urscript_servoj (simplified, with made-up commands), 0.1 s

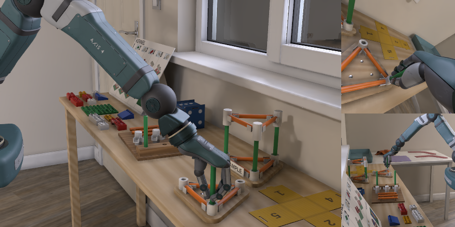R joints 32 31 103 8 1, 583 -311 811, 2 -1 -100, 84 -54 2, 2, tips 15 37 125, 24 55 126, 6 52 124. Torso joints 477. Base. Camera 284 -1147 1248, 23 93 -28, 97 -24 0
servoj([0.5625, 0.5376, 1.7905, 0.1430, 0.0093])
rq_move(250)
set_thumb([0.015, 0.037, 0.125])
set_index([0.024, 0.055, 0.126])
set_middle([0.006, 0.052, 0.124])
set_torso([0.477])
set_base([0.000, 0.000, 0.0000])

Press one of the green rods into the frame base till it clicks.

servoj([0.5628, 0.5333, 1.7925, 0.1419, 0.0103])
rq_move(255)
set_thumb([0.015, 0.038, 0.124])
set_index([0.024, 0.055, 0.125])
